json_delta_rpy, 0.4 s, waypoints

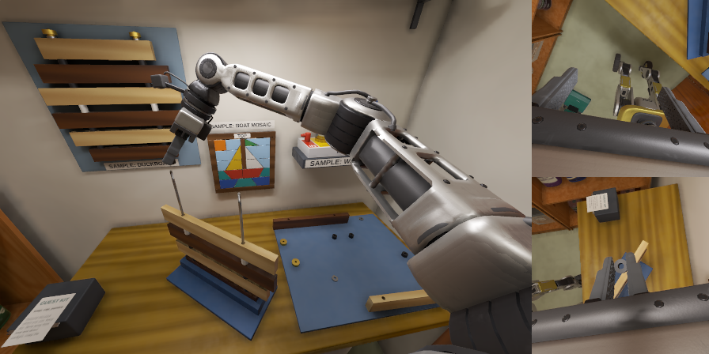R 571 -70 416, 19 57 -80, 95 -31 0, 17. L 330 220 446, 0 0 -100, 0 -100 0, 110. Base. Head -32 29. Camera 117 -48 579, 74 -47 -48, -53 -85 0

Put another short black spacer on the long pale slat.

{"right": {"position": {"x": 4.8, "y": 5.6, "z": -100.8}, "rotation": {"roll": 0.1, "pitch": 0.0, "yaw": 1.2}, "grip": 0.00}, "left": {"position": {"x": -0.1, "y": -0.4, "z": 0.1}}, "base": {"forward": 0.0, "left": -0.1, "turn_left": 0.0}}
